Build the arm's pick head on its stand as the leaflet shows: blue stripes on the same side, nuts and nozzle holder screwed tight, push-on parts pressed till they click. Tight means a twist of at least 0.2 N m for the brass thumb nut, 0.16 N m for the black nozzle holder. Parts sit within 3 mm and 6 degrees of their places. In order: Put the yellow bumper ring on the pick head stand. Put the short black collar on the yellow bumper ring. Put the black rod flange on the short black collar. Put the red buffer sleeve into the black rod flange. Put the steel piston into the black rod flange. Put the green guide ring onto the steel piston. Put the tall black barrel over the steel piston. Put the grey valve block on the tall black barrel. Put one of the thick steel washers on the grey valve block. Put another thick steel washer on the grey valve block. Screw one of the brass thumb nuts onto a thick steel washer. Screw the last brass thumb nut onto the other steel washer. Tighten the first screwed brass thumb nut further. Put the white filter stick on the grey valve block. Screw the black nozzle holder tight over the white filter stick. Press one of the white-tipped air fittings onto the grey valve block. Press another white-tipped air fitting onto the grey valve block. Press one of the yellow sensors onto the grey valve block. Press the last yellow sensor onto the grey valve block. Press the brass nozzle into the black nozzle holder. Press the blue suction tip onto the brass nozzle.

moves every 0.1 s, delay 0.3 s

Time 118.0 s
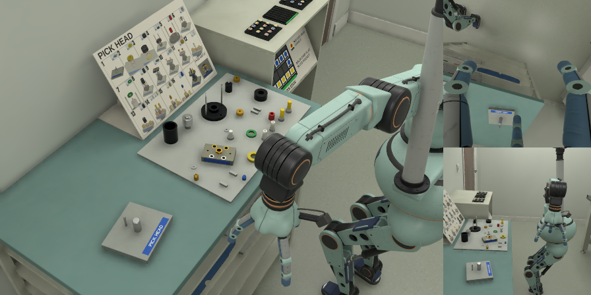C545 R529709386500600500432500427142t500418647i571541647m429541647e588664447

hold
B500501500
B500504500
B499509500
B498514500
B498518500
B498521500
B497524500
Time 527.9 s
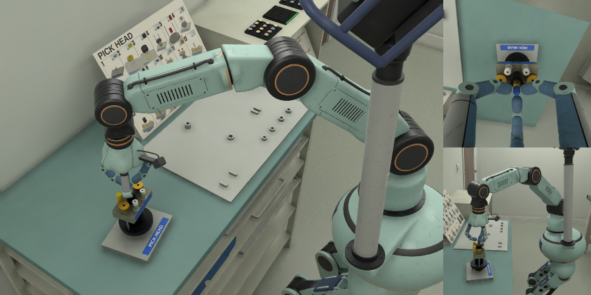C545 R449713429499600501423500436023t500479633i516509632m484509632e534640446

hold
hold
hold
hold
hold
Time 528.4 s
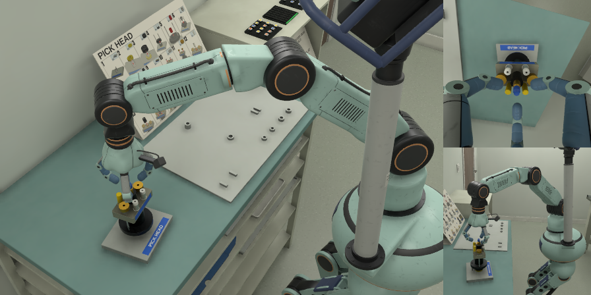C545 R449713429499600501423500436050t500467634i528516634m472517633e534640446

R500496500
R500490500
R500480500
R500469500
R500465500
R500466500
R500473500
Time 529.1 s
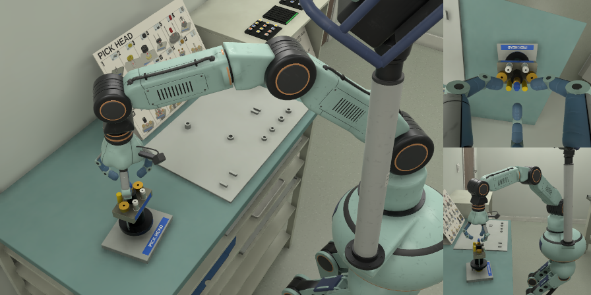C545 R449707429499600501423500436050t500467634i528516634m472517633e535639446

R500481500
R500489500
R500493500
R500496500
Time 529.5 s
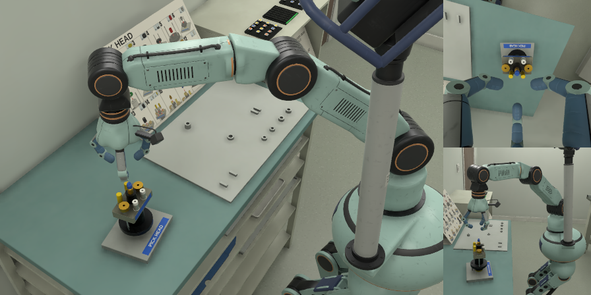C545 R449693429499600501423500436050t500467634i528516634m472517633e535640445

hold
hold
hold
hold
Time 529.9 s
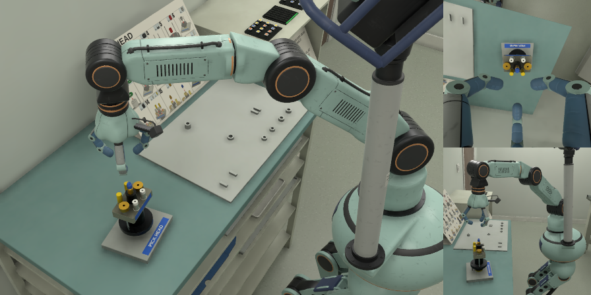C545 R449691429499600501423500436050t500467634i528516634m472517633e534640445

hold
hold
hold
hold
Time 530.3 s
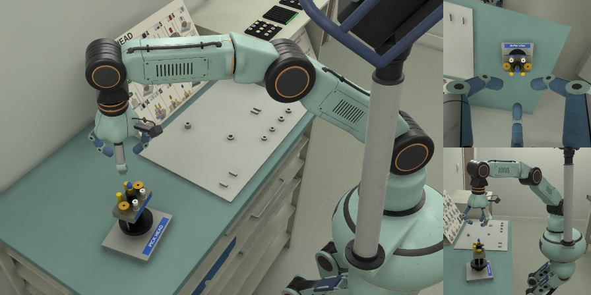C545 R449691429499600501423500436050t500467634i528516634m472517633e534640445

hold
hold
hold
hold
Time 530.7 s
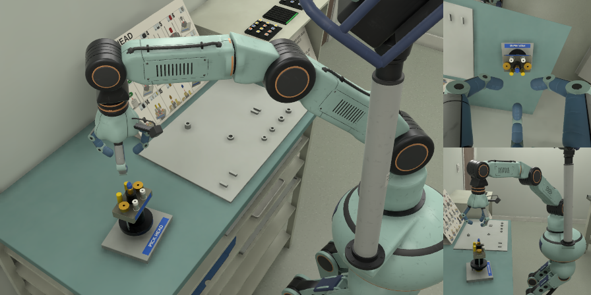C545 R449691429499600501423500436050t500467634i528516634m472517633e534640445

done
